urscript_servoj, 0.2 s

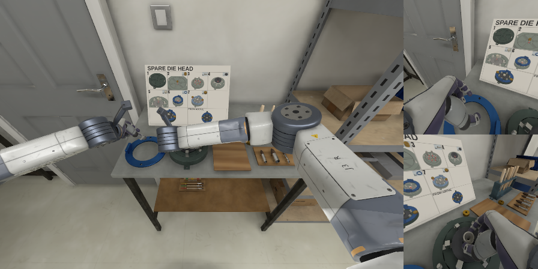R joints 87 2 -103 88 -135 96 -20, 597 59 909, 45 26 -86, 50 -86 0, 13, tips 16 28 124, 15 67 125, 7 45 63, -10 43 56, -22 41 51. L joints 71 64 -78 117 35 -65 117, 599 254 950, 38 -43 -82, -75 -66 0, 27, tips 15 -18 124, 15 -76 125, 6 -44 74, -10 -40 66, -21 -39 59. Torso joints 664. Base. Head 0 43. Camera 133 0 1381, 73 0 -68, 0 -100 0
servoj([1.5206, 0.0332, -1.8015, 1.5375, -2.3614, 1.6829, -0.3491]) # right
rq_move(221) # right
set_thumb([0.016, 0.028, 0.124]) # right
set_index([0.015, 0.067, 0.125]) # right
set_middle([0.007, 0.045, 0.063]) # right
set_ring([-0.010, 0.043, 0.056]) # right
set_little([-0.022, 0.041, 0.051]) # right
servoj([1.2340, 1.1125, -1.3695, 2.0463, 0.6190, -1.1259, 2.0392]) # left
rq_move(183) # left
set_thumb([0.015, -0.018, 0.124]) # left
set_index([0.015, -0.076, 0.125]) # left
set_middle([0.006, -0.044, 0.074]) # left
set_ring([-0.010, -0.040, 0.066]) # left
set_little([-0.021, -0.039, 0.059]) # left
set_torso([0.664])
set_base([0.000, 0.000, 0.0000])
set_head([-0.0009, 0.7522])

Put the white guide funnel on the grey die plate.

rq_move(205) # right
set_thumb([0.016, 0.023, 0.124]) # right
set_index([0.016, 0.072, 0.125]) # right
set_ring([-0.011, 0.042, 0.056]) # right
set_little([-0.021, 0.041, 0.052]) # right
set_index([0.015, -0.075, 0.125]) # left
set_little([-0.021, -0.039, 0.060]) # left
set_head([-0.0029, 0.7513])
